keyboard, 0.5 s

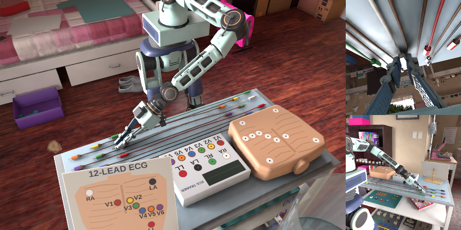R -209 828 707, -69 61 -39, 49 -1 -87, 13. Base. Camera 860, 0 69 72, 100 0 0

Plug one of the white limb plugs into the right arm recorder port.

> d1 r4 z15
